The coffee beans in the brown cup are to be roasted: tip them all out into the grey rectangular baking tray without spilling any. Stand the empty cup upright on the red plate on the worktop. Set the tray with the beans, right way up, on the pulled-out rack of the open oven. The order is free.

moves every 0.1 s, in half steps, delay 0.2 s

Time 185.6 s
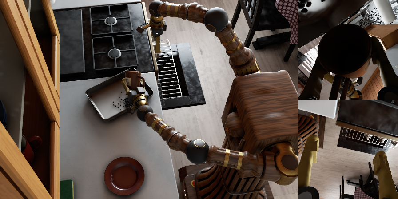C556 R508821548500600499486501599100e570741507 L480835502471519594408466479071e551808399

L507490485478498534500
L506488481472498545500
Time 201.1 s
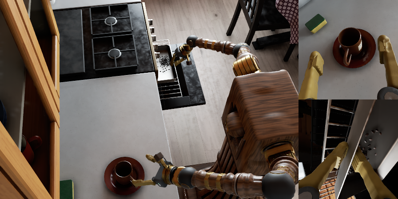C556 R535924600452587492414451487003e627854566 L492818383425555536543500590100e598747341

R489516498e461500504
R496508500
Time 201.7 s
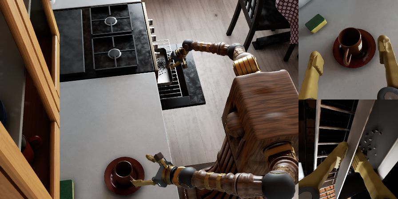C556 R530930599452587492414451487003e620854567 L492818383425555536543500590100e598747341

hold
hold
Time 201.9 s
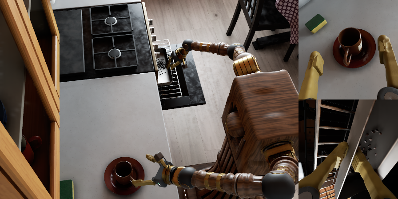C556 R530930599451587492414451487003e620854567 L492818383425555536543500590100e598747341

hold
R504498499
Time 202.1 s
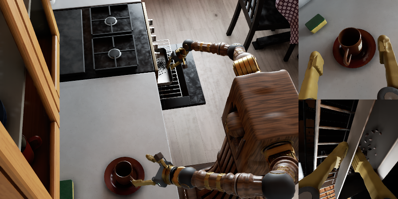C556 R530930599451587492414450487003e620855567 L492818383425555536543500590100e598747341

R504502499
R504506499
R502510499
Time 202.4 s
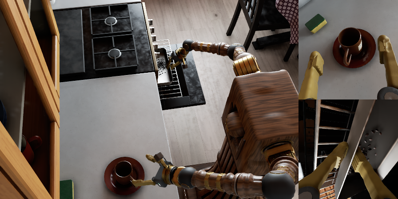C556 R530930599451587492414450487003e620855567 L492818383425555536543500590100e598747341

R502512499
R502512499
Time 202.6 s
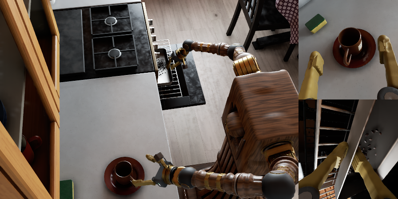C556 R530931599451587492414450487003e620855566 L492818383425555536543500590100e598747341

R504512499
R504512499
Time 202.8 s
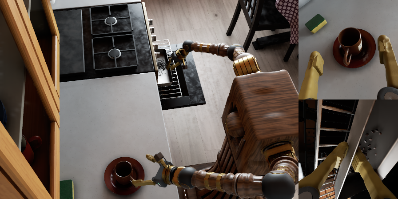C556 R530932599451587492414450487003e619855566 L492818383425555536543500590100e598747341

R504496499 L504500500
hold
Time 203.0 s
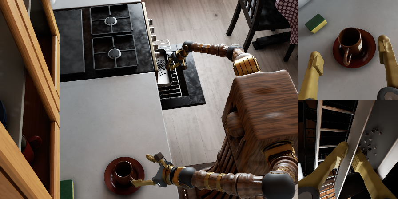C556 R530933599450587492414450487003e618856566 L492818383425555537543500590100e598747341

hold
hold
